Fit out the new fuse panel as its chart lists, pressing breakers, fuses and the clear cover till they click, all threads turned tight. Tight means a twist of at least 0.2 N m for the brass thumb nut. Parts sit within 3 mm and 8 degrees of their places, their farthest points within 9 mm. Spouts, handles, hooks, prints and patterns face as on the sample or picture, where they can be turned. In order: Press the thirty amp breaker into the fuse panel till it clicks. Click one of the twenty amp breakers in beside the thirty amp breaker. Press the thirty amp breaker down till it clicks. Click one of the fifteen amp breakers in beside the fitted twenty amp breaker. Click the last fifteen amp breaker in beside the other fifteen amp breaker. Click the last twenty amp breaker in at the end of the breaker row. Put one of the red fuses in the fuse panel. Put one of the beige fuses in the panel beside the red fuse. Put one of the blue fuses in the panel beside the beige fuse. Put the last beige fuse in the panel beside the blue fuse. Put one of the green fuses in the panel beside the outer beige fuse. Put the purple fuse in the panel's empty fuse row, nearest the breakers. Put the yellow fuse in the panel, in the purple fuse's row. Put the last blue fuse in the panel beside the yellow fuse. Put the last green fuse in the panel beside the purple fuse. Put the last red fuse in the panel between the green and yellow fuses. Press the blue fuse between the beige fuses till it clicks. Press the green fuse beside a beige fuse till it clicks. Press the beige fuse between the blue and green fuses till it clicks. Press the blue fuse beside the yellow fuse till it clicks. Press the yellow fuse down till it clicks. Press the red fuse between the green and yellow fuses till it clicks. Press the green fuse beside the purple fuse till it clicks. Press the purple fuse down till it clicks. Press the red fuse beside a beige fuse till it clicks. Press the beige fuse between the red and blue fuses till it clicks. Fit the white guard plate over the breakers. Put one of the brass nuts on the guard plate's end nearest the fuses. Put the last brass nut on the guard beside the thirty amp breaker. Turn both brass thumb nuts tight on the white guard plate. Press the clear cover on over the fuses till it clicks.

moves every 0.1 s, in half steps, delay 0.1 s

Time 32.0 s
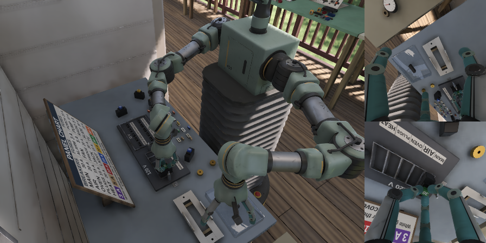C544 R482708400500600496553497415013t500487645i513507645m486507645e479641472 L533676338500600500415500447142t500582647i571459647m429459647e602622346

R501522508
R500508506
R501496504
R501486504
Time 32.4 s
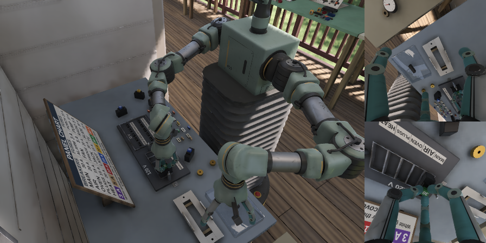C544 R482708400500600497553497415013t500487645i513507645m486507645e479641472 L533677338500600500415500447142t500582647i571459647m429459647e602622346

R501484504
hold
hold
hold
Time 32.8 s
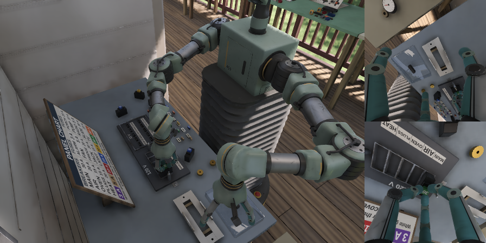C544 R482707399501600498553498415014t500486645i513507646m486507646e479640472 L532677337500600500415500447142t500582647i571459647m429459647e602622346

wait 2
R501494504t500504498i493496496m507496496
R501496504t500499500i499500500m501500500
Rt500498500i501501500m499501500
R500494506t500497500i502501500m498502500
